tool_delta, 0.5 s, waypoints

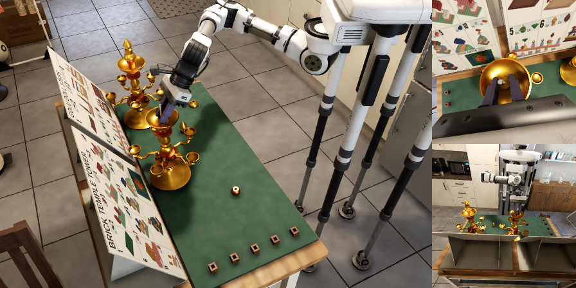R -175 764 886, -49 84 -24, -44 0 90, 22. Base. Camera 1058, -1 71 71, 100 1 0

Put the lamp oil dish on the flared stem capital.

R495500508500500500516 B500500500
